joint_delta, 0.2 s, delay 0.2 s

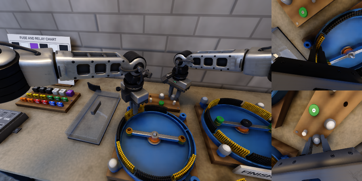R joints 96 44 -114 74 -80 73 -90, 530 -303 37, 0 0 -100, 88 48 0, 28. L joints 96 -2 -104 73 -80 79 7, 444 -76 80, 0 0 -100, -92 -40 0, 8. Torso joints 409. Base. Camera 124 -17 444, 76 -16 -63, -20 -98 0

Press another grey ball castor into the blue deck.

R500500500500500500500472 L494503499502497493499515 B500500500
